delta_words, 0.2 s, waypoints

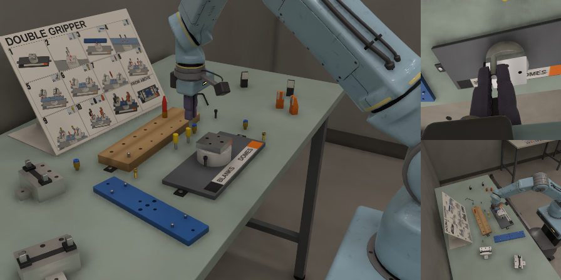R -38 428 973, -1 100 0, 47 1 88, 7. Base. Camera 549, 1 45 89, 100 -2 0

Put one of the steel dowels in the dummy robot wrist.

R right 31 down 3 near 2 tipaway 0 close 7 B500500500
